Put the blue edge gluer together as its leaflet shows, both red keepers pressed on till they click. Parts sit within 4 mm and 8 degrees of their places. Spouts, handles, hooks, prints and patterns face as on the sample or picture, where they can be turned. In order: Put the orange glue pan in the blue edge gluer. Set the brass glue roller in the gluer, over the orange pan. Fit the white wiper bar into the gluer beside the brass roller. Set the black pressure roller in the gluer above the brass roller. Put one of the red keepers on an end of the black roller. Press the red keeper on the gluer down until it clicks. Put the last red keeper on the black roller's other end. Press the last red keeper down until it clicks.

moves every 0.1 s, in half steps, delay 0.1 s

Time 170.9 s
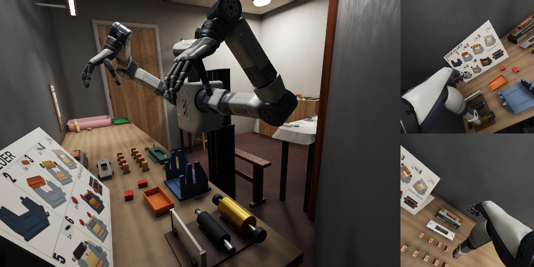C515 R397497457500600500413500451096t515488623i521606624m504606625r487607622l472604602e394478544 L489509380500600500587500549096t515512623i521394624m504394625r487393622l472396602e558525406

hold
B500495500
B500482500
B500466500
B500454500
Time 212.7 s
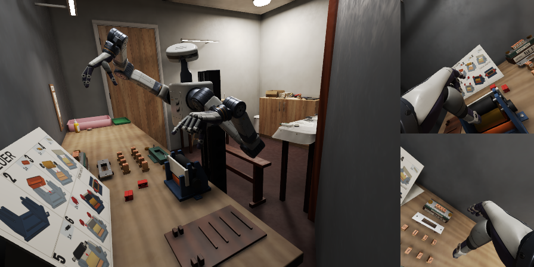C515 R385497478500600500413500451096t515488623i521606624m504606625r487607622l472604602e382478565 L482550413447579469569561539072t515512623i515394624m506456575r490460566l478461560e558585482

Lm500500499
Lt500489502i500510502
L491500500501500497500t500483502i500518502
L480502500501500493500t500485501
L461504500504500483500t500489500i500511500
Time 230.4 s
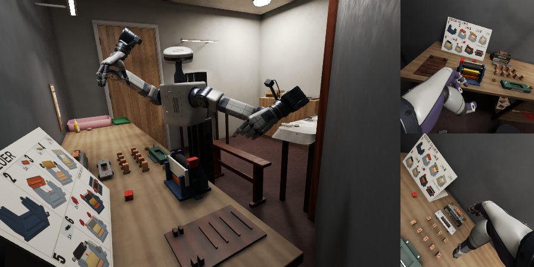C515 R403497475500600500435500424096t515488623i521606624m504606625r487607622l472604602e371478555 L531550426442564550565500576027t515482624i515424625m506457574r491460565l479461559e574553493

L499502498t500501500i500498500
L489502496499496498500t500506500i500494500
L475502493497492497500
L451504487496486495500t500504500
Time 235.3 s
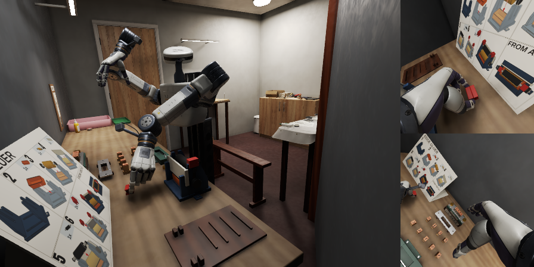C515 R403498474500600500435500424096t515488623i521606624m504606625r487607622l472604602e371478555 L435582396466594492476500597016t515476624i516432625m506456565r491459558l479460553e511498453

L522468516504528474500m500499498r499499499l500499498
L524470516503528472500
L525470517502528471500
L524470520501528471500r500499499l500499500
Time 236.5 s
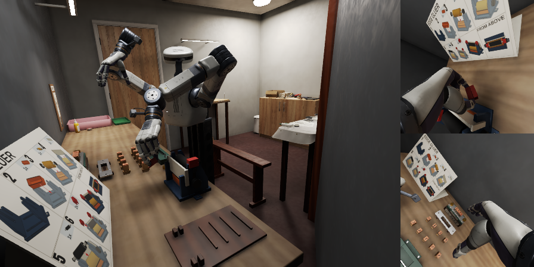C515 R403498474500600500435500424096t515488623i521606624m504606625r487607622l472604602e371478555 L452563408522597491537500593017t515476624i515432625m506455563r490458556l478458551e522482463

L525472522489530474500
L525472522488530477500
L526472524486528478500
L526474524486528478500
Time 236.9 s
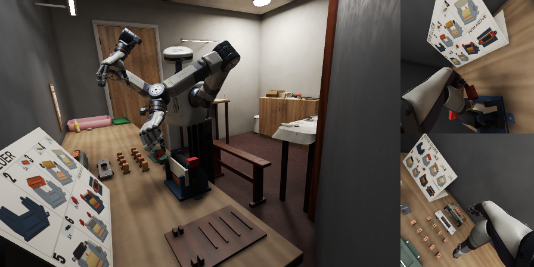C515 R403498474500600500435500424096t515488623i521606624m504606625r487607622l472604602e371478555 L457558411534592479554500584017t515476624i515432625m506455563r490458556l478458551e525479466

L526478524483528477500
L526482524481528478500
L527488523482528479500
L528496525483528481500
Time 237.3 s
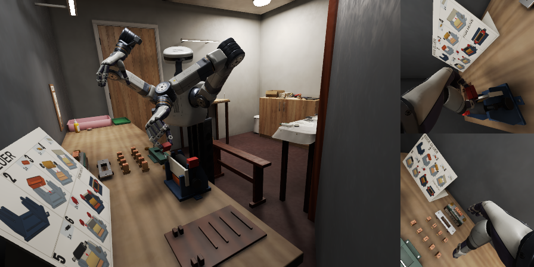C515 R403498474500600500435500424096t515488623i521606624m504606625r487607622l472604602e371478555 L463553416542581458571500570017t515476624i515432625m506455563r490458556l478458551e533475471

L528504525481528482500
L527512523479528483500
L524516520481526486500
L520516515484520489500
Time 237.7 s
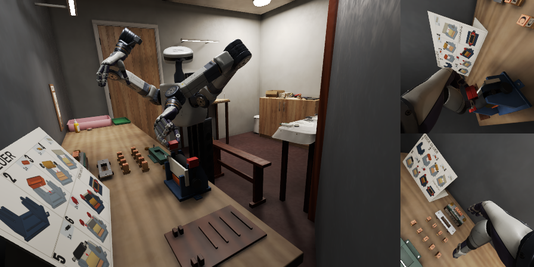C515 R403497474500600500435500424096t515488623i521606624m504606625r487607622l472604602e371478555 L468554420541570442582499557017t515476624i515432625m506455563r490458556l478458551e538477472

L514512511490512493500
L507506506494506496500
hold
hold
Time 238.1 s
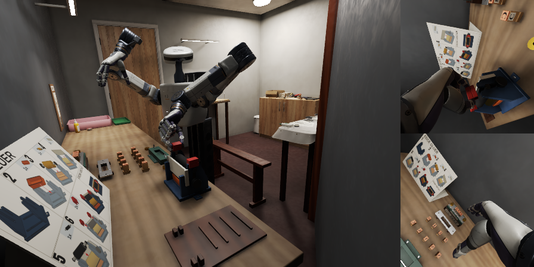C515 R403497474500600500435500424096t515488623i521606624m504606625r487607622l472604602e371478555 L470556421539564434587499550017t515476624i515432625m506455563r490458556l478458551e543480473

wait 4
Lt500485496r500499500
hold
hold
L499512503500502500500
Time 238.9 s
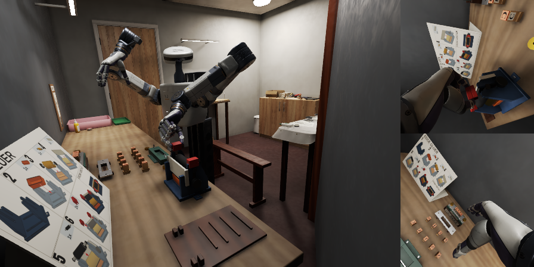C515 R403497474500600500435500424096t515488623i521606624m504606625r487607622l472604602e371478555 L470556421539564434587499550017t514476624i515432625m506455563r490457556l478458551e543480473

L497520503
L497516503
L497506503
L498500505
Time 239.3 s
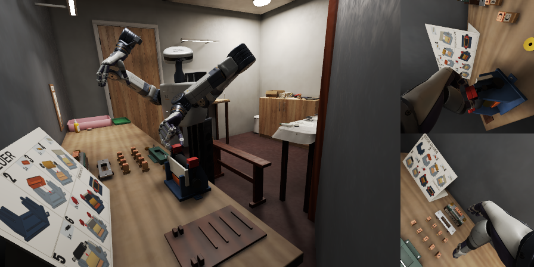C515 R403498474500600500435500424096t515488623i521606624m504606625r487607622l472604602e371478555 L470558422538564433587499549017t514476624i515432625m506455563r490457556l478458551e542481471

L497500508
L497506508491500495500
L498512505482500488500
L495516504473500483500
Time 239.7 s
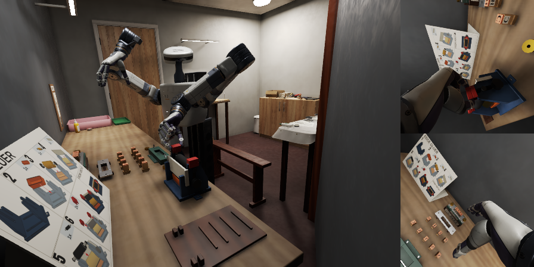C515 R404497474500600500435500424096t515488623i521606624m504606625r487607622l472604602e371478555 L469559423539562432587499549017t514476624i515432625m506455563r490457556l478458551e541481471

L495514504469500483500
L496512506475500487500
L498508505483500492500
L500504500
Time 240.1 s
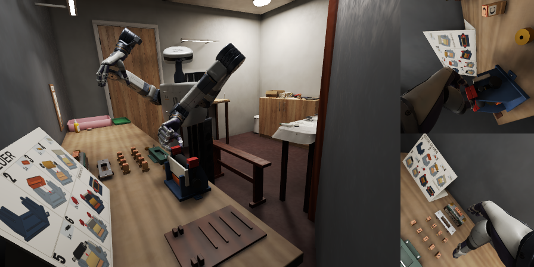C515 R403498474500600500435500424096t515488623i521606624m504606625r487607622l472604602e371478555 L469561424545543422587500550017t514476624i515432625m506455563r490457556l478458551e527482464

hold
hold
hold
L500502500t501493499i501507499
Lt500499500i500500501
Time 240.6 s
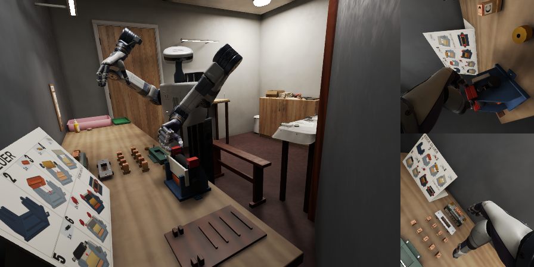C515 R403497474500600500435500424096t515488623i521606624m504606625r487607622l472604602e371478555 L469561424545541421587500550017t514476624i515432625m506455563r490457556l478458551e527482464

Lt500502500i500498500
L500498500t500504500i500496500
L499492498505500498500t500506500i500494499m500501503r500501502l500501501
L501486497512502497500t501504500m500501506r500500504l501502505
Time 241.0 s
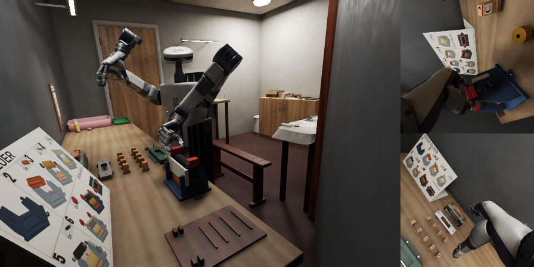C515 R403498474500600500435500424096t515488623i521606624m504606625r487607622l472604602e371478555 L469561424545541421587500550021t513479624i514430626m506455563r490457556l478458551e527482464

L504478498517502499500m500500506r500501504l500501503
L506472499521500504500m500500506l501502503
L518472505524498505500t501500500m500500505r500503504l501502503
L530480513524498505500m500500504r500502504
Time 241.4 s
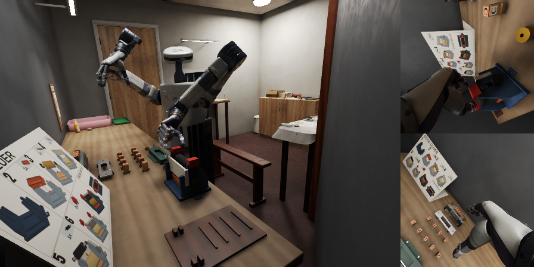C515 R403497474500600500435500424096t515488623i521606624m504606625r487607622l472604602e371478555 L470557424545551427587494549027t514482624i514424625m506456571r490458561l478461555e536478470

L531492515523498503500r500501504e555494537
L525502511521498504500l500500501e539496529
L513514505514498503500i501500500m500500501r500500502l500500501
L504524500
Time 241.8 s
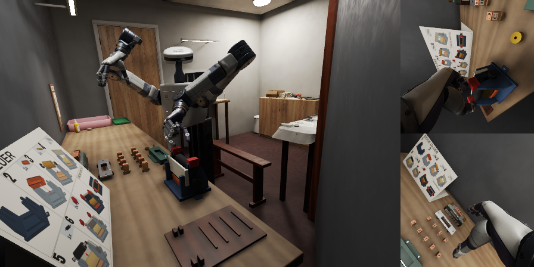C515 R404497474500600500435500424096t515488623i521606624m504606625r487607622l472604602e371478555 L475556426544562435587489548027t515482624i514424625m506456573r490460565l479462558e544477476

L500528500l500499501
L502534499i501499501
L504538498i502499501
L504540500i502498502
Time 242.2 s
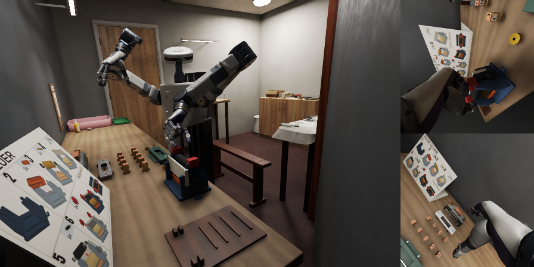C515 R404497475500600500435500424096t515488623i521606624m504606625r487607622l472604602e371478555 L475557426543562435587491549026t515482624i514426624m506457574r490460566l479461559e545479474

L505540498i502497502
Li502496502
Li503495501
Li503494501
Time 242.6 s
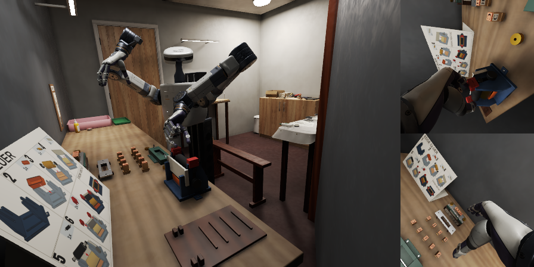C515 R404497476500600500435500424096t515488623i521606624m504606625r487607622l472604602e371478555 L475557426543561434587493549025t515482624i514428625m506457574r490460566l479461559e545480474

Li503493502
L506532499
L504516500i504492502
L502502499i504492501
L499490498i505493501
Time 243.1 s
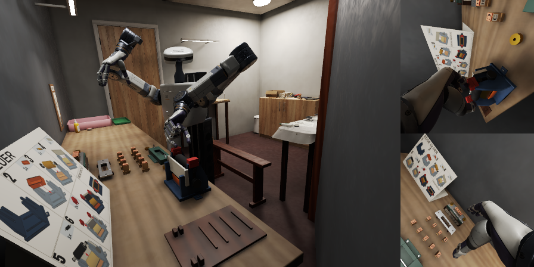C515 R404497475500600500435500424096t515488623i521606624m504606625r487607622l472604602e371478555 L475557427543563435587491549026t515482624i514425626m506457574r490460566l479461559e545479475

L489488494503502501500
L475496487496502511500
L470508482493500514500i498502499
L475518483492500512500i497504499
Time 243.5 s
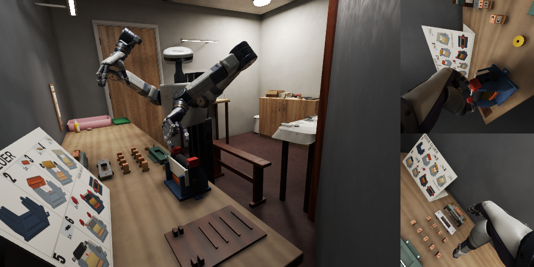C515 R403497475500600500435500424096t515488623i521606624m504606625r487607622l472604602e371478555 L472556425540564435587494548029t515482624i518419627m506456574r490460566l479461559e544480474

L484524488495500509500i497504499
L493526494
L497518499
Li500501500
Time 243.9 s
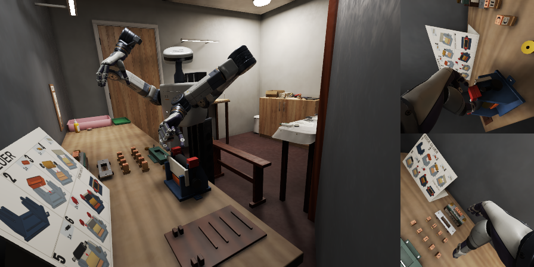C515 R403497474500600500435500424096t515488623i521606624m504606625r487607622l472604602e371478555 L469560423537564433587500549027t515482624i515423625m506456574r490460566l479461559e543483470

hold
hold
Lt500495500i500505500
hold
Li500505500
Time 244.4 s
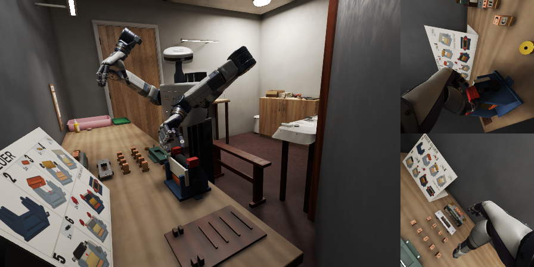C515 R403497474500600500435500424096t515488623i521606624m504606625r487607622l472604602e371478555 L469561423537564433587500549022t515479624i515427626m506457574r490460566l479461559e543484470

Lt500501500i500505500
Li500505500
Li500505500
Li500506500
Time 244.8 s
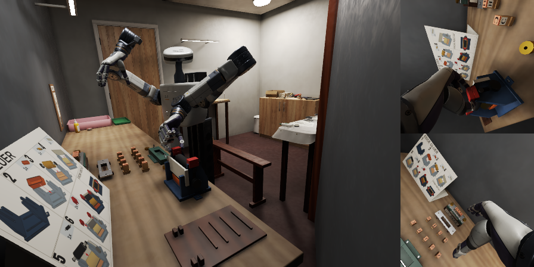C515 R403497474500600500435500424096t515488623i521606624m504606625r487607622l472604602e371478555 L469561423537564433587500549021t515480624i515432626m506457574r490460566l479461559e543484470

Lt500498500i500502500
Lt501492499i501507498m500500499r500500499
Lt501487498i502512496m500500497r500500497l501500497
Lt501485497i502514495
Lm500500497r500500497
L501500502t501485497i502515496m500500497r500500497l501500498
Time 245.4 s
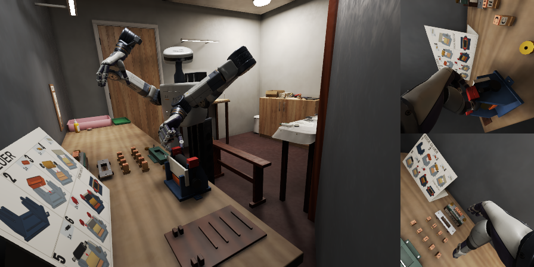C515 R403497474500600500435500424096t515488623i521606624m504606625r487607622l472604602e371478555 L469561423537564433587500549017t515478624i516434625m506456571r490460563l479461557e542484470

L501498502m500500497r500500497l500500498
Lm500500497r500500497l500500498
L500498500t501486497m500500497r500500497l500500498
hold
Lm500500497r500499498l500499498
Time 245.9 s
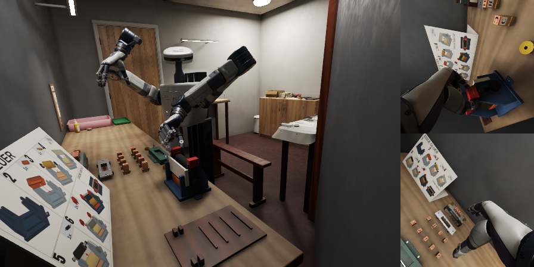C515 R403498474500600500435500424096t515488623i521606624m504606625r487607622l472604602e371478555 L469561423537564433587500549017t515478624i516434626m506456567r491460559l479461554e543484470

hold
Lt500489498i501512497
Lt500496499i500504499m500500501r500501500l500500501
Lt500501500i500499500m500500502r500501501l500501501
Lt500503500i500497500
L501494502t500505500i500495500
L497480508t500506500i500491500m500500504r500500502l500500503
L493464514t500502500i500493500m500500506r499499505
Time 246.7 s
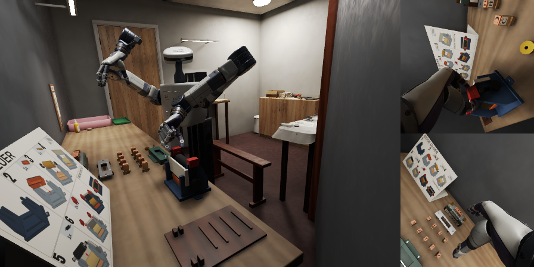C515 R403497474500600500435500424096t515488623i521606624m504606625r487607622l472604602e371478555 L469560423537564433587500549022t516481624i516430626m506456566r491461559l478461553e543484470

L490450517t500499500i500497500m500500506l501501503e497464523
L489442520m500500504r500499503l501501503
L486434523i499500500r500500502l500500502
L485428526m500500501r500500502l500500502
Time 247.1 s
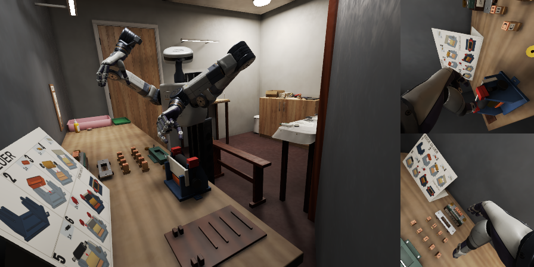C515 R403497474500600500435500424096t515488623i521606624m504606625r487607622l472604602e371478555 L467551426537564433587500549027t516483624i516424626m506457573r490460563l479462557e543477475

L484426524m500500501r500500502
L486434523
L490450517l500499501
L494468511
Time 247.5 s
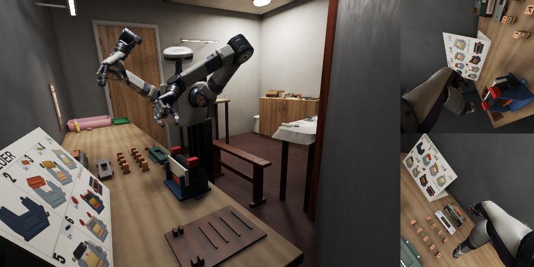C515 R403497474500600500435500424096t515488623i521606624m504606625r487607622l472604602e371478555 L464537431537564433587500549027t516482624i515424626m506457574r490460566l479462559e543469482

hold
hold
hold
hold
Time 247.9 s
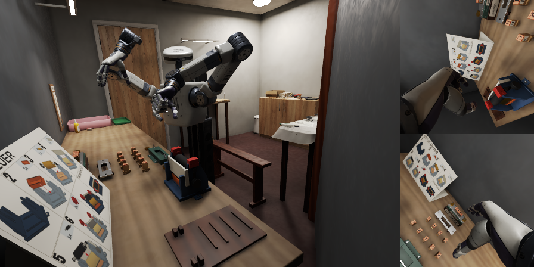C515 R403498474500600500435500424096t515488623i521606624m504606625r487607622l472604602e371478555 L464533433537564433587500549027t516482624i515424626m506457574r490460566l478461560e543468484

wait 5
L500498500
hold
hold
hold
hold
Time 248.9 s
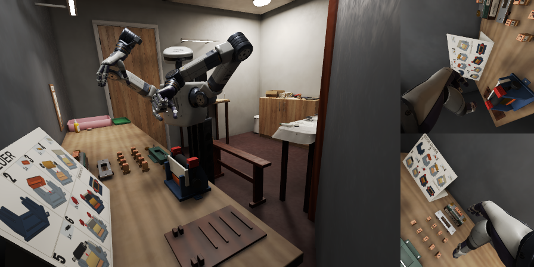C515 R403497474500600500435500424096t515488623i521606624m504606625r487607622l472604602e371478555 L464532433537564433587500549027t516482624i515424626m506457574r490460566l478461560e543467484

hold
hold
hold
hold
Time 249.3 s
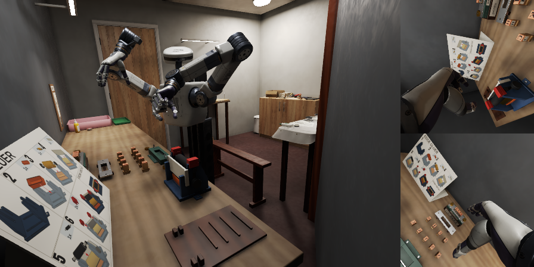C515 R403497474500600500435500424096t515488623i521606624m504606625r487607622l472604602e371478555 L464532433537564433587500549027t516482624i515424626m506457574r490460566l478461560e543467484

done
